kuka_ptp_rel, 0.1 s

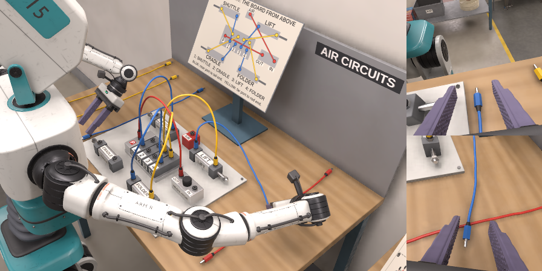R joints 72 53 -75 42 125 -78 -88, 594 -403 48, 26 62 -74, 93 -38 0, 51. L joints 92 50 -117 92 122 -105 37, 279 306 47, -78 1 -63, 2 100 0, 62. Torso joints 384. Base. Camera -70 -924 1000, 45 62 -64, 81 -59 0

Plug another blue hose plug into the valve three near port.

; hold
